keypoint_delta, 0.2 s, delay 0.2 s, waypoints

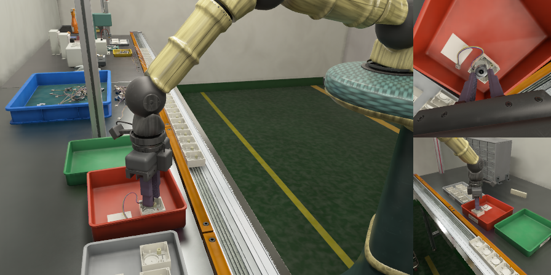R -111 424 604, 0 100 0, 30 0 95, 23. Camera 476, 1 42 91, 100 -2 0

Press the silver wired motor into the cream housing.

R498510500501500504499500496
